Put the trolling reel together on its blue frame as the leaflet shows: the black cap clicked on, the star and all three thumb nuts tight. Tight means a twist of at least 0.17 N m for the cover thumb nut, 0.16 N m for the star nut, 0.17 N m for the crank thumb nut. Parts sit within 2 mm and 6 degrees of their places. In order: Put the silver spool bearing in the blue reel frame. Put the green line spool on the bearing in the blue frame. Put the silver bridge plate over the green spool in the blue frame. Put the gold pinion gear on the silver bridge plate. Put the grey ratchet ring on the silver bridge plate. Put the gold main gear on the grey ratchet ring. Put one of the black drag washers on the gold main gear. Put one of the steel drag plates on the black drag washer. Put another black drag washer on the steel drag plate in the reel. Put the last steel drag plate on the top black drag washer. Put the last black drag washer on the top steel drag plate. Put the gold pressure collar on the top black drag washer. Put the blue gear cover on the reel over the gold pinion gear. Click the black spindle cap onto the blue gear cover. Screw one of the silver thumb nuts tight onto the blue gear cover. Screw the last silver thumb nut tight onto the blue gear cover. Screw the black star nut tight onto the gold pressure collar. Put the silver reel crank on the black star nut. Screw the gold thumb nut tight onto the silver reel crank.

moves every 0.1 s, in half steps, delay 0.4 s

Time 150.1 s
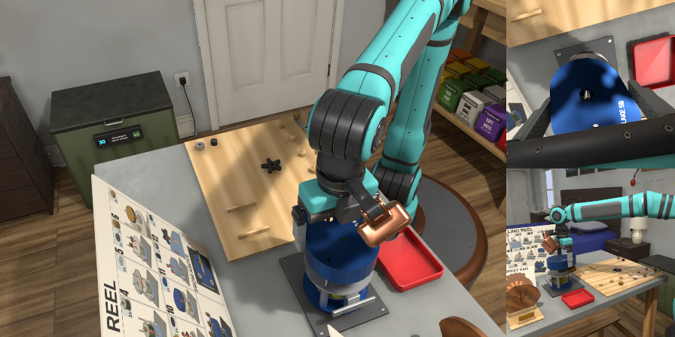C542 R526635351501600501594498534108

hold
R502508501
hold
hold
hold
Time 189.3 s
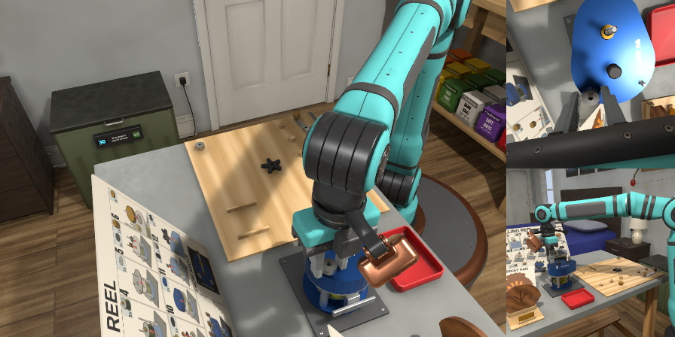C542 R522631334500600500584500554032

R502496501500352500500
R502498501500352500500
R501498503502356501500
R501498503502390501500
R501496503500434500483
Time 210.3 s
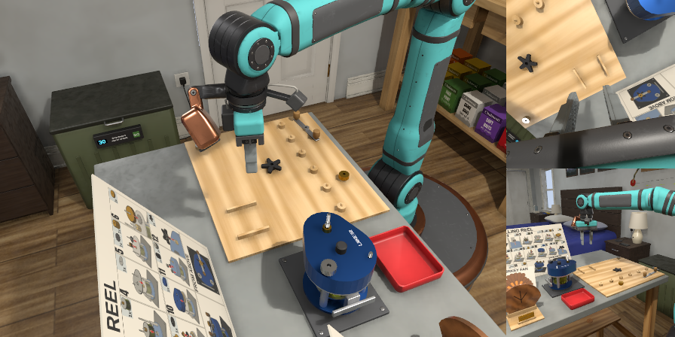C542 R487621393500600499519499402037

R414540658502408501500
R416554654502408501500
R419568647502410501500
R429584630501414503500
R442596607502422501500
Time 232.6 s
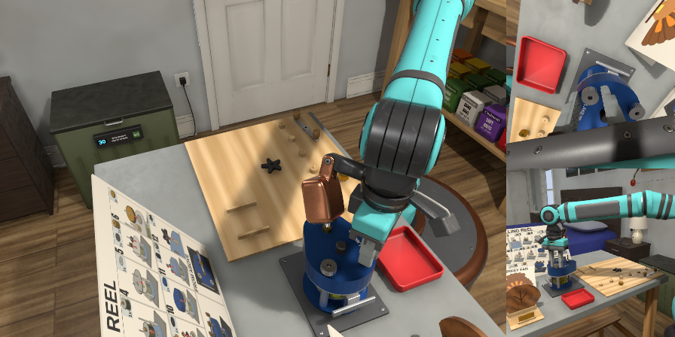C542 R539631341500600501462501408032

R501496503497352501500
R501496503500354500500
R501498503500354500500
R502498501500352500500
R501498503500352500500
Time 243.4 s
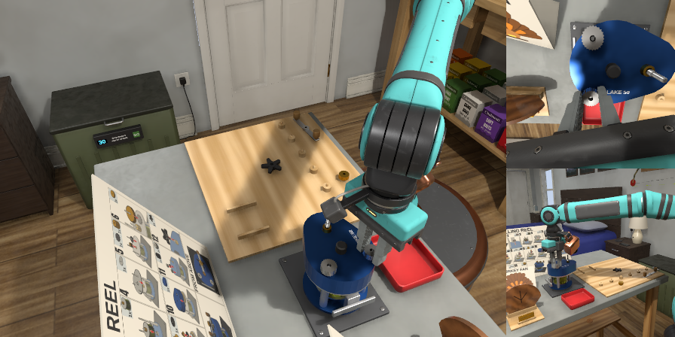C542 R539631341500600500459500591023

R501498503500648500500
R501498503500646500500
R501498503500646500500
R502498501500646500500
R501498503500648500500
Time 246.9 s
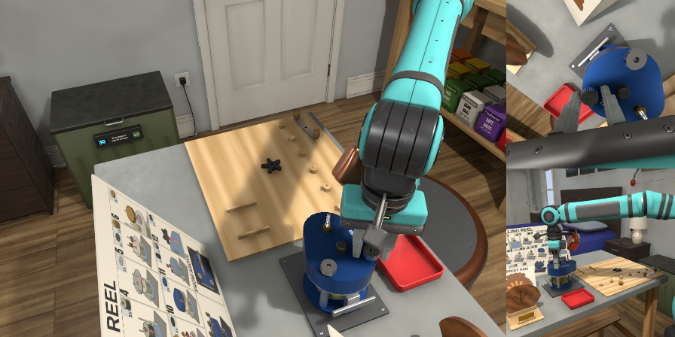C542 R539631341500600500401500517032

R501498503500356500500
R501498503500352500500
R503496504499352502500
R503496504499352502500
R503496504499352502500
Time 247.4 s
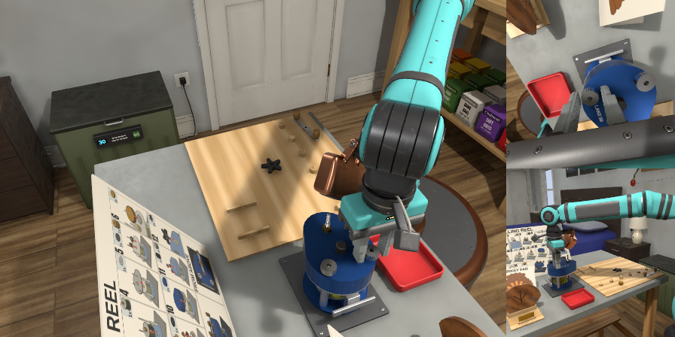C542 R539631341500600500411500454032

R501498503500350500500
R501498503500350500500
R501498503498350499500
R501496503498352499500
R501496503498352499500
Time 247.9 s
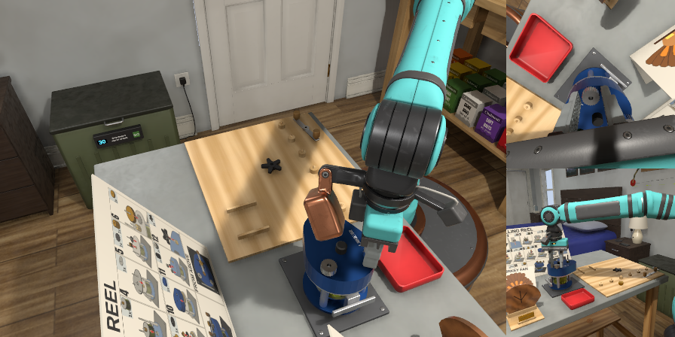C542 R539631341499600500492500400032

R501498503500352500500
R502498501500350500500
R502498501500350500500
R501498503500350500500
R501496503500350500500
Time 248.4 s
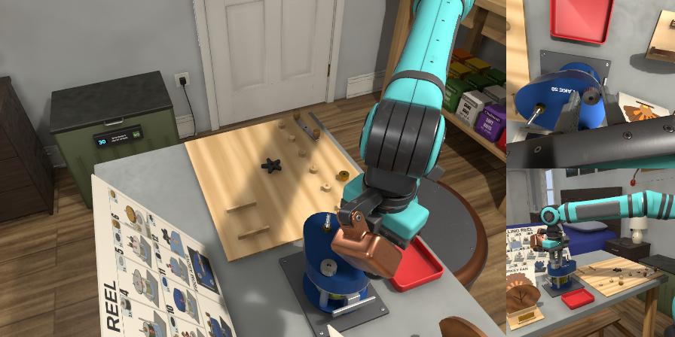C542 R539631341500600500581500441032

R501496503500352500500
R501496503500352500500
R501498503501352498500
R501498503501350498500
R501498503501368498500
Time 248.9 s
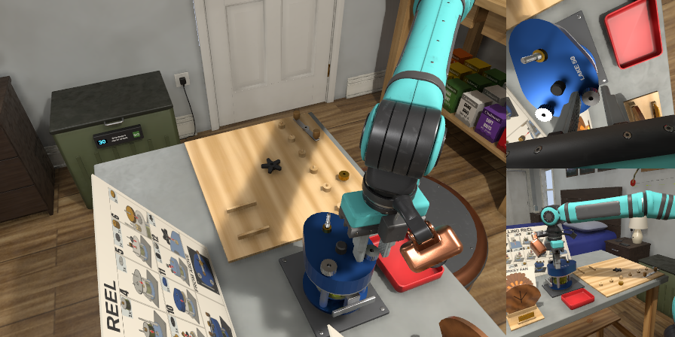C542 R539631341500600500592500539032

R502498501500410500500
R501496503500452500483
hold
hold
hold
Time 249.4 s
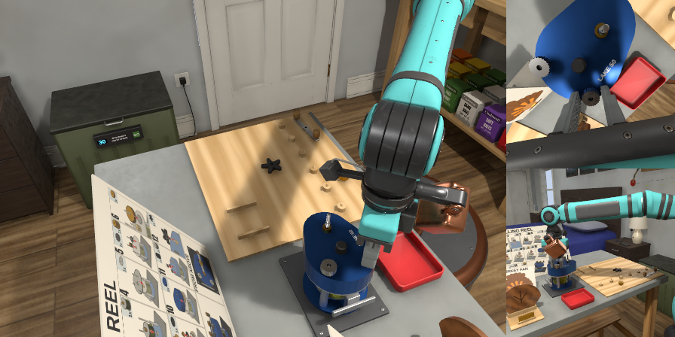C542 R539631341500600500524500597032

hold
hold
R501498503500546500500
R501498503500592500500
R501498503500630500500
R501498503500644500500
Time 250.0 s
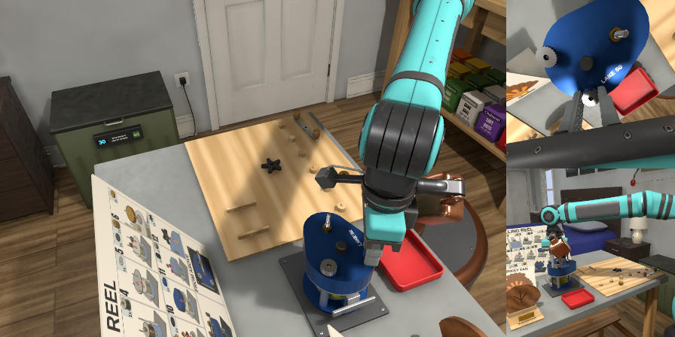C542 R539631341500600500516500599023

R501498503500650500500
R502498501500652500500
R502498501500652500500
R502498501500652500500
R499498502500650500500
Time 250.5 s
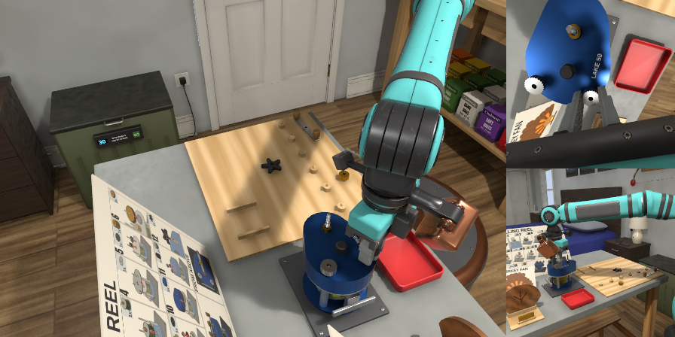C542 R539631341500600500581500559023

R499498502499650502500
R499498502499652502500
R499498502499652502500
R499498502499652502500
R499498502502652501500
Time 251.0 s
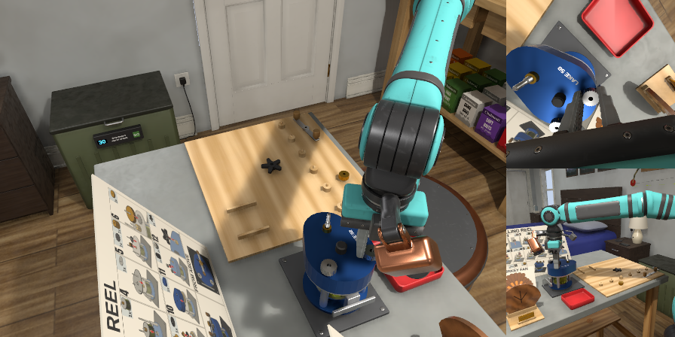C542 R540631341500600500592500461023

R499498502502652501500
R499496502502646501500
R501496503500608500500
R503496504499562502500
hold
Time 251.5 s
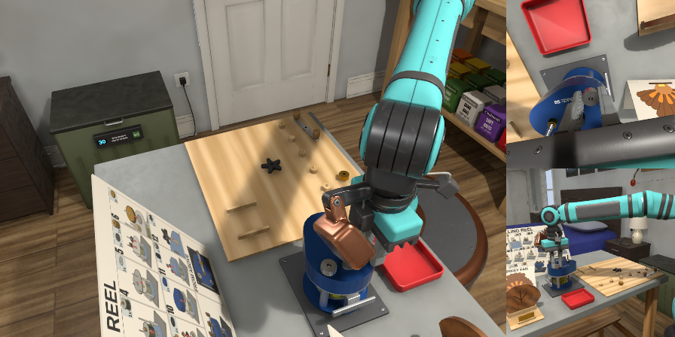C542 R539631341500600500514500401023

hold
R501496503500504500500
hold
hold
R502496501500538500500
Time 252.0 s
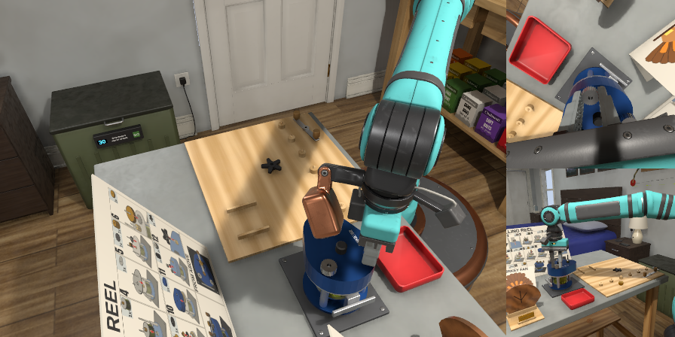C542 R539631341499600500468500405023

R502496501500572500500
R502498501500602500500
R501498503500608500500
R501498503500584500500
hold
hold
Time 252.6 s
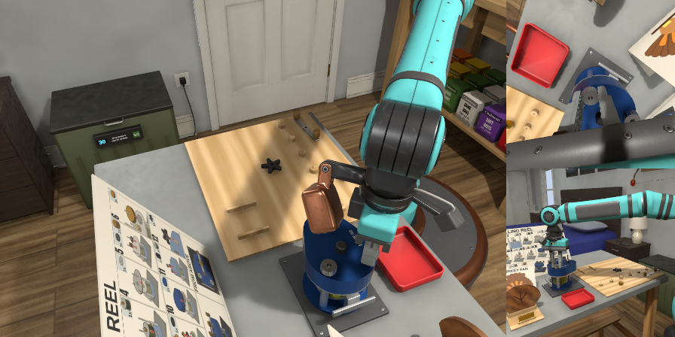C542 R539631341500600500448500414023

hold
hold
hold
R502498501500502500514
R502498501500502500509
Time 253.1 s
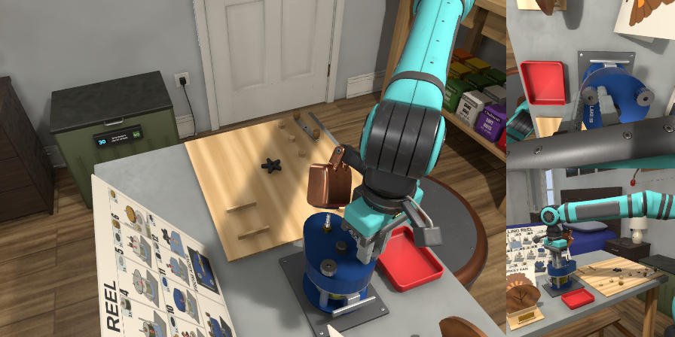C542 R539631341500600501417500444023

hold
R501496503
hold
hold
hold
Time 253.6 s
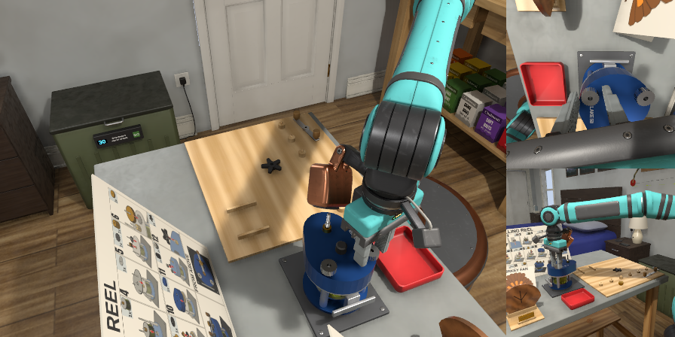C542 R539631341500600501417500445032

R500468504500492500500
R498440512500478500533
R483426543500452500500
R470436579498428499500
R455456616498406499500
R443476642500394500500
R439490654499388502500
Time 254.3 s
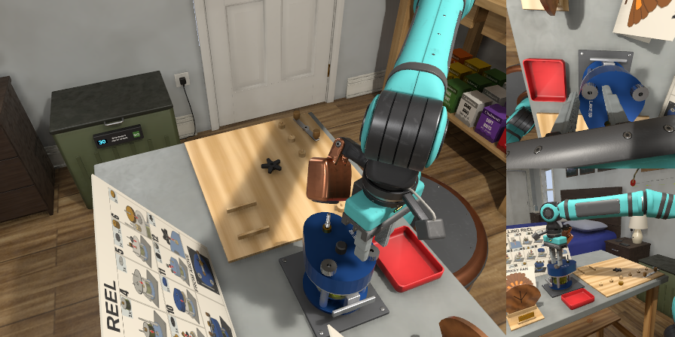C542 R539625342500600501423500437057

R437498657499386502500
R437504657499386502500
R437508657502386501500
R437514657502388501500
R437518653501390503500
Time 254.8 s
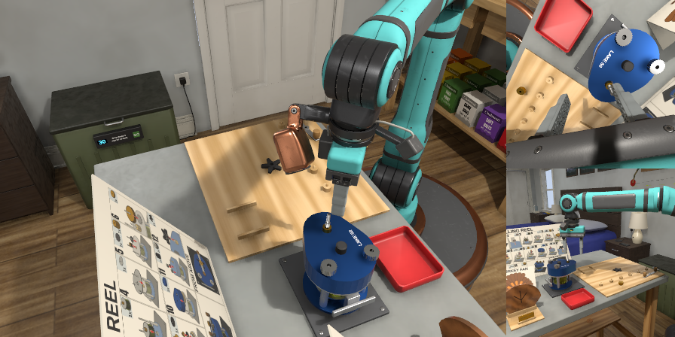C542 R528620368500600500481500402065

R439526649501392503500
R441536646501392503500
R443550642502392501500
R444566636502390501500
R449582627502392501500
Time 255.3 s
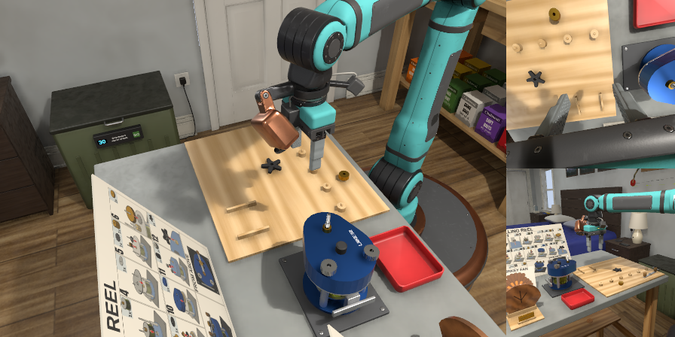C542 R515623398500600499554499416065

R458596607502396501500
R468604583502408501500
R480602553502430501500
R488586530501454503500
R497554514501476503500
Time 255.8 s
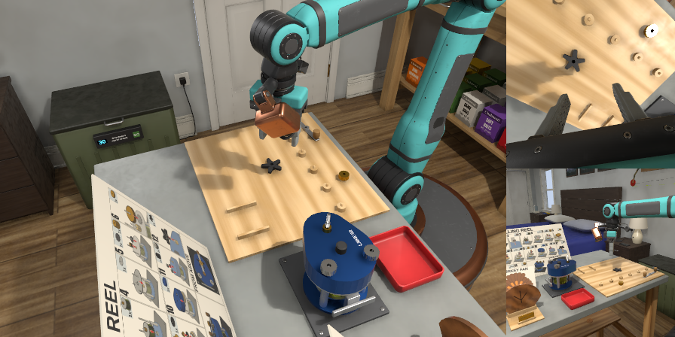C542 R504636423501600499597499474065

R499526506
hold
hold
hold
hold
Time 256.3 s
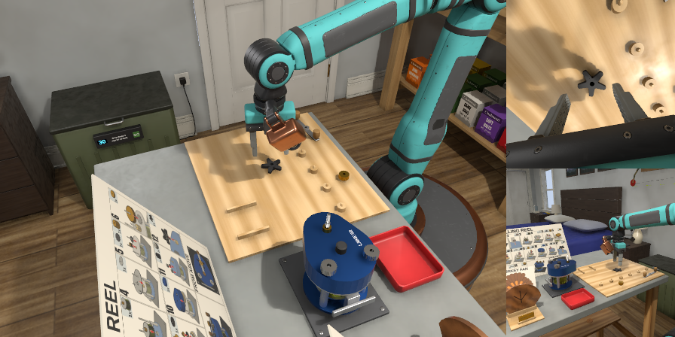C542 R501651430500600500600500507065

hold
hold
R503498499
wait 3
R502524501501500498500
R502546501
R502558501
R502552501
R502534501
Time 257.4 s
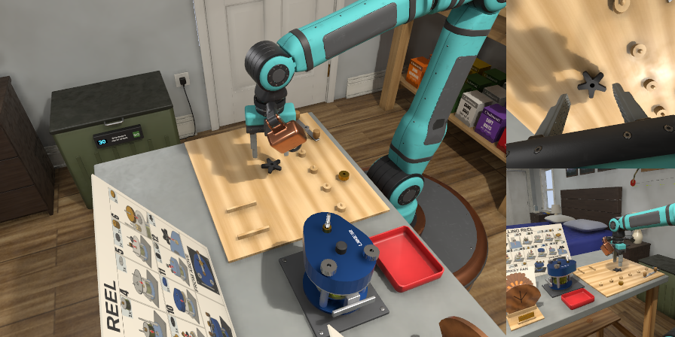C542 R501651430500600500600500507065

R502518501
hold
hold
hold
hold
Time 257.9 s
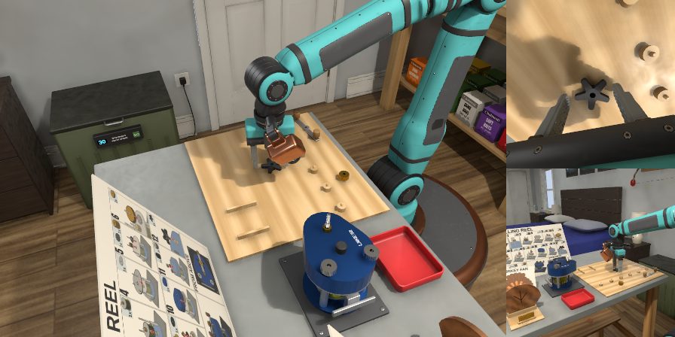C542 R501661430501600500600499507065

R502498501500498500473
hold
hold
hold
hold
hold
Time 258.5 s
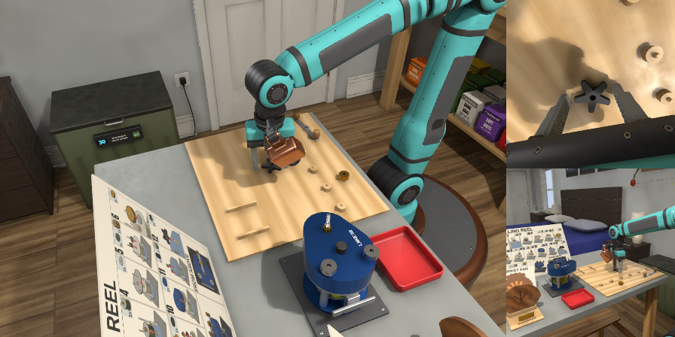C542 R501661430501600500600499508047

hold
hold
R503480499
R503464499
R502444501
R502438501
R502450501
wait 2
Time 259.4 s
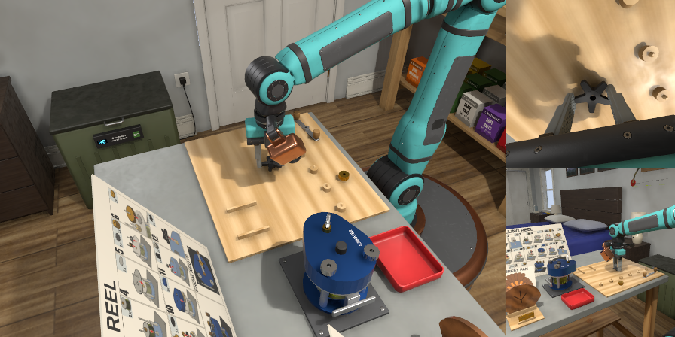C542 R501657430501600500600499508047

hold
hold
R502468496500480500500
R504436489500456500500
R510402469500428500500
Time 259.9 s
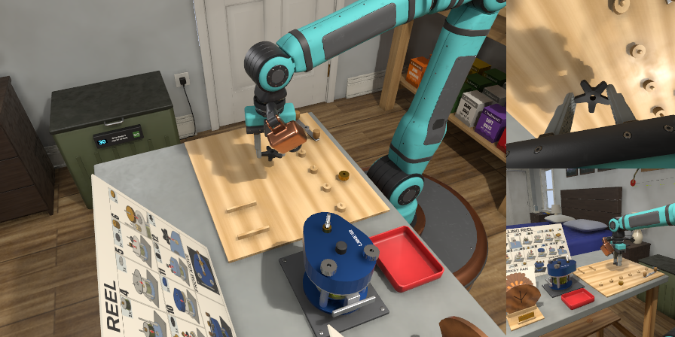C542 R501651430501600500600499508047

R519384444500408500500
R529386413500394500500
R537396386500386500500
R544416362500380500500
R549434347499376497500
R551450339499376497500
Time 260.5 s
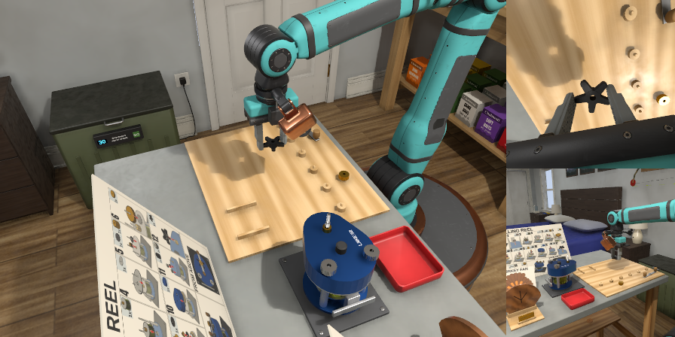C542 R502637424500600501589500545047

R552462335499376497500
R554474331499376497500
R555484332498376499500
R551490339498382499500
R548494353498392499500
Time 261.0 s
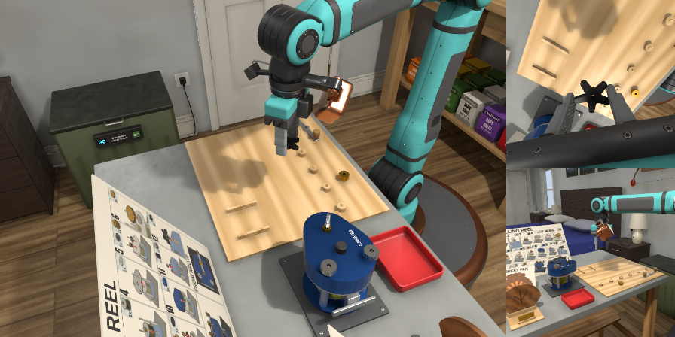C542 R511622397500600501528499596047

R541496374498414499500
R534500396498438499500
R524500431500464500500
hold
hold
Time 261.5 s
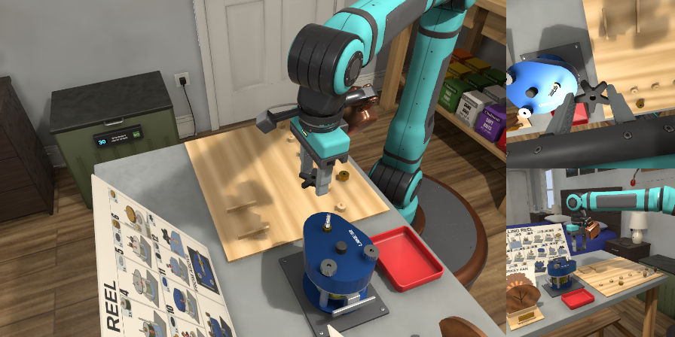C542 R521619366500600501450499587047

hold
hold
hold
hold
hold
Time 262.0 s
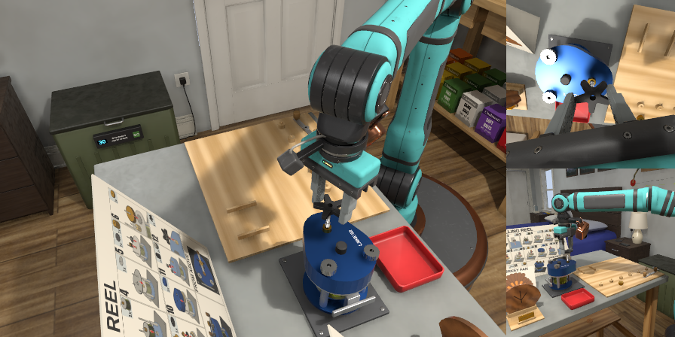C542 R524619355499600501433499574047

R500496504
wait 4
R501502503497500501500
R503508504
R503514504
R503518504
R501522503
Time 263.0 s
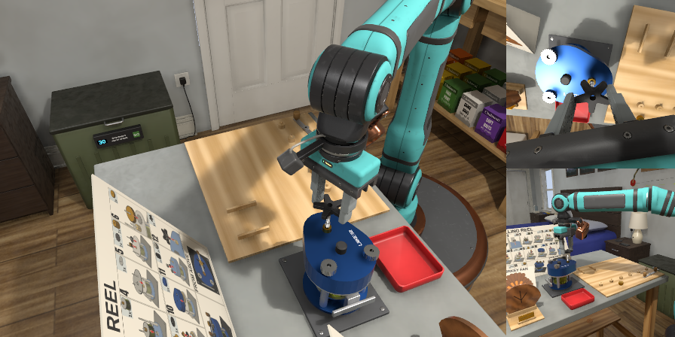C542 R524620355499600501433499574047

R502524501
R501526503
R501526503
R501522503
R501518503
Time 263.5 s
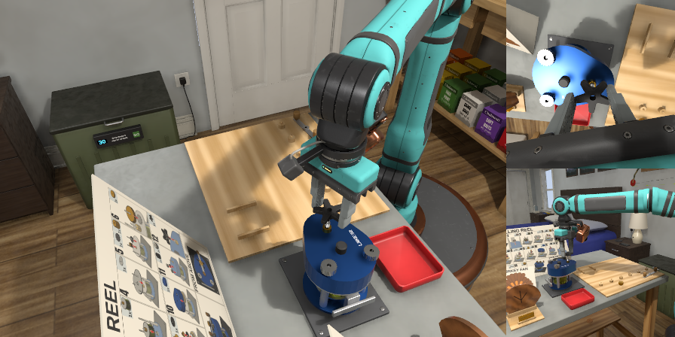C542 R524624355499600500433499574047

R502512501
hold
hold
R501500503
hold
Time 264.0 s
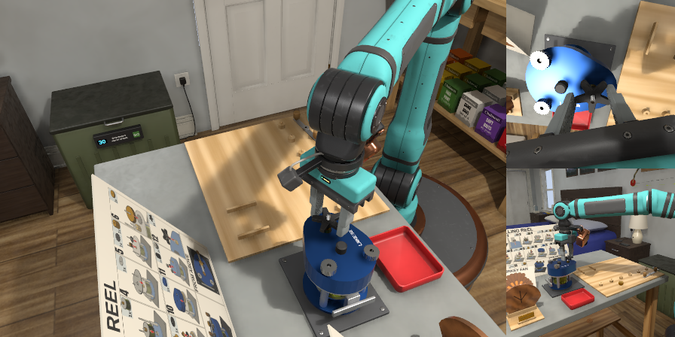C542 R524628355499600500433499574047

hold
R501500503500544500500
R499500502500588500500
R499500502500628500500
R496500503500644500500
R496500503500652500500
R498500504500654500500
R497500505500654500500
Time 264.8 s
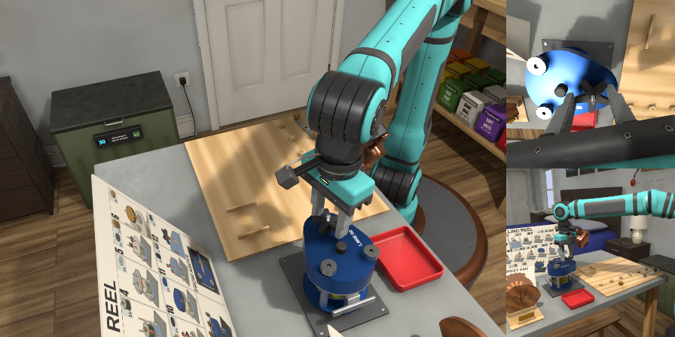C542 R524628355499600501455499589047

R497500505500656500500
R499500506500656500500
R499500506500656500500
R501500507500656500500
R501500507500656500500
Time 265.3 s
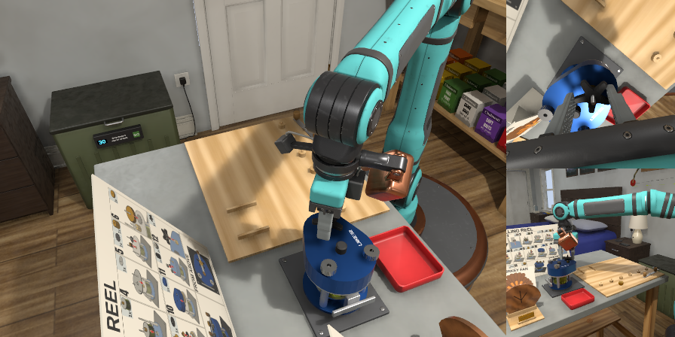C542 R523629355500600501552499585047

R501500507500654500500
R503500506500652500500
R503500506500650500500
R504500505500650500500
R504500505500650500500
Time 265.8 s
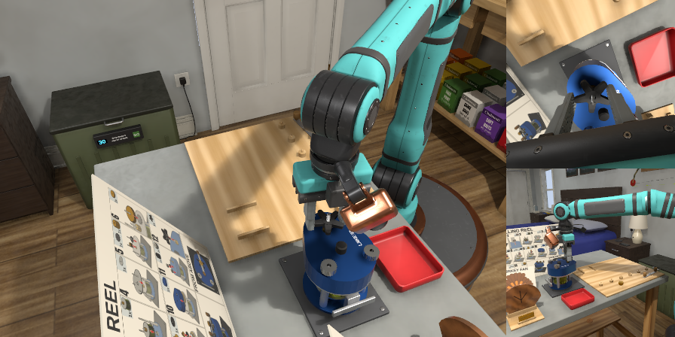C542 R523629355501600500600499496047

R504500505500648500500
R505500503500648500500
R505500503500648500500
R505500503500648500500
R504500500500648500500
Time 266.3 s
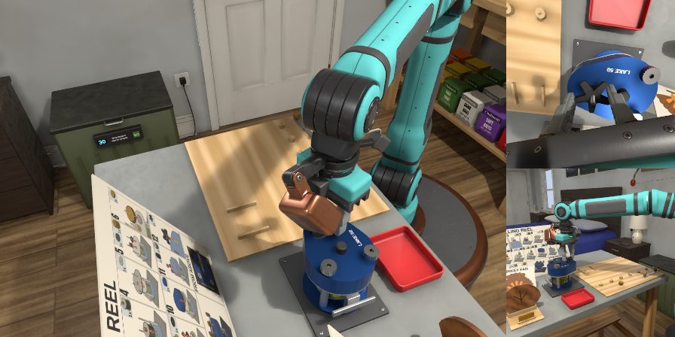C542 R524629356501600499549499413047

R504500500500650500500
R504500500500650500500
R503500499500650500500
R503500499500648500500
R501500498500648500500
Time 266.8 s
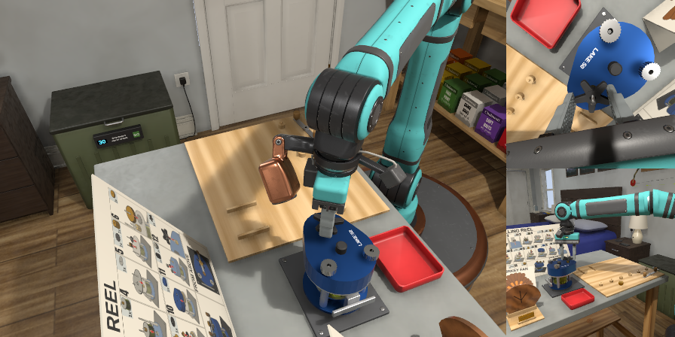C542 R524629356500600499453499412047

R501500498500642500500
R500500500500608500500
R502500501500564500500
R501500503
hold
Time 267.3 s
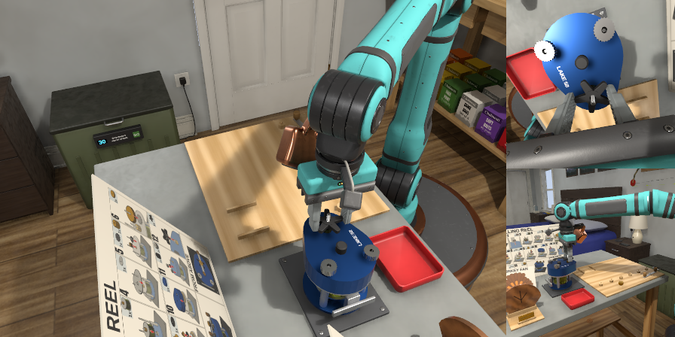C542 R525629355499600500400499493047

R501500503500504500500
hold
hold
R501500503500500500519
hold
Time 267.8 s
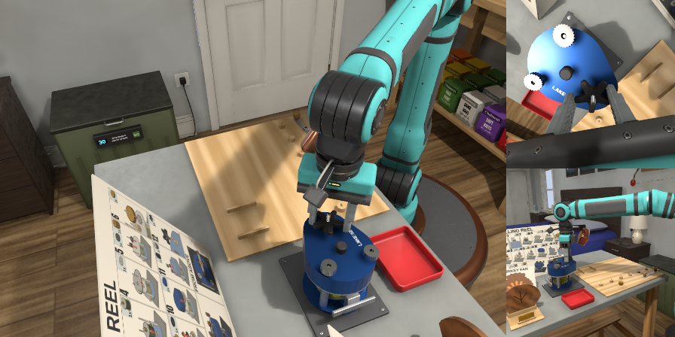C542 R525629355499600500404499529047

hold
hold
R501496503500496500500
R501496503500460500500
R501496503501414498500
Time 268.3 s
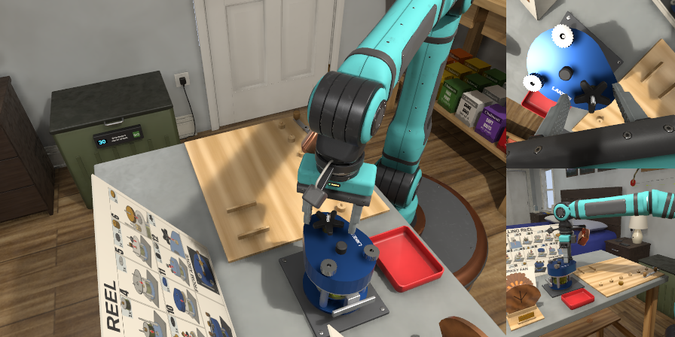C542 R525629355499600500405499530066

R501496503501376498500
R501498503501358498500
R500498504500352500500
R502496505500350500500
R500496504500348500500
R501496503498348499500
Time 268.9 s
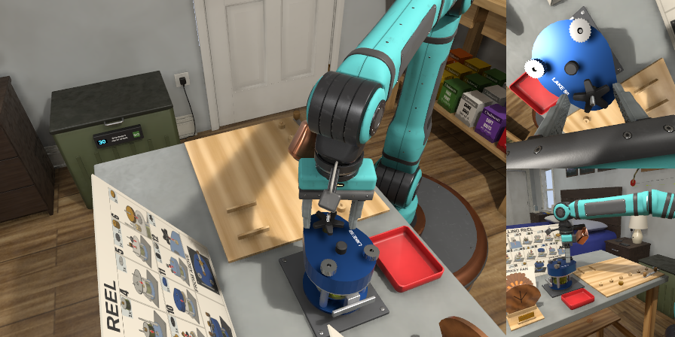C542 R524629355500600501401500485066

R501496503498348499500
R501496503498348499500
R500496504497348501500
R500498504499348502500
R509500505500346500500
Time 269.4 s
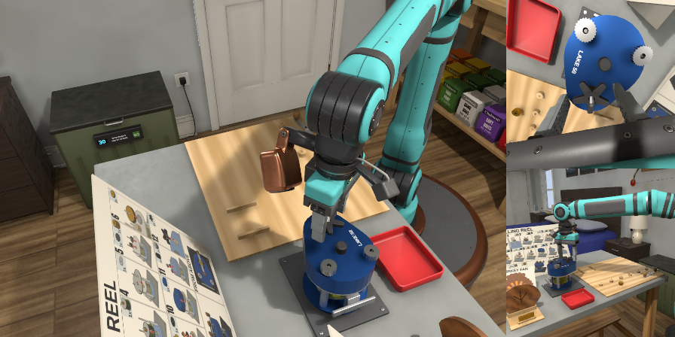C542 R524629355500600501462501408066

R504498505500346500500
R499498502501348498500
R498498504501348498500
R498496504500348500500
R500496504500348500500
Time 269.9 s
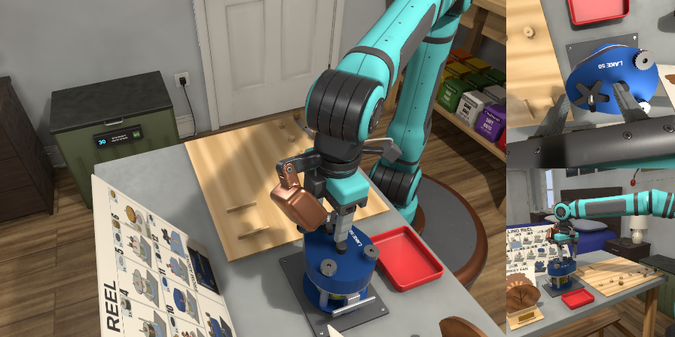C542 R524629355499600500560500420065

R501496503498348499500
R501496503500348500500
R501496503500348500500
R500496504500348500500
R500498504501348498500
